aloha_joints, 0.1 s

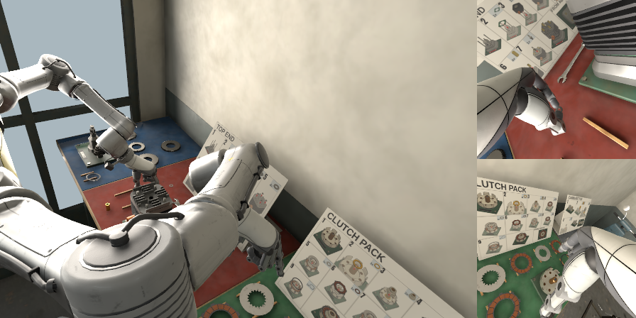R joints 114 94 -113 119 -109 85 -76, 504 -441 1171, 0 0 -100, 51 -86 0, 74, tips 9 -10 133, 16 112 134, 7 47 81, -11 43 71. L joints 57 66 -82 117 -144 42 -123, 513 188 892, 2 -1 -100, -87 49 -2, 0, tips 18 -40 123, 19 -63 124, 7 -48 70, -11 -46 62. Torso joints 821. Base. Camera 155 -748 1757, 53 62 -58, 80 -59 11
[0.995, 1.148, -1.423, 2.038, -2.512, 0.731, -2.144, 0.00, 0.018, -0.040, 0.123, 0.019, -0.063, 0.124, 0.007, -0.048, 0.070, -0.011, -0.046, 0.062, 1.983, 1.643, -1.964, 2.071, -1.895, 1.478, -1.318, 0.71, 0.009, -0.010, 0.133, 0.016, 0.112, 0.134, 0.007, 0.047, 0.081, -0.011, 0.043, 0.071, 0.821, 0.000, 0.000, 0.000]

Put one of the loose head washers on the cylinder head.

[1.040, 1.144, -1.376, 2.133, -2.476, 0.863, -2.090, 0.00, 0.019, -0.047, 0.120, 0.020, -0.056, 0.121, 0.007, -0.047, 0.070, -0.012, -0.046, 0.062, 1.983, 1.644, -1.964, 2.071, -1.895, 1.478, -1.319, 0.71, 0.009, -0.011, 0.133, 0.016, 0.112, 0.134, 0.006, 0.047, 0.081, -0.011, 0.043, 0.071, 0.821, 0.000, 0.000, 0.000]
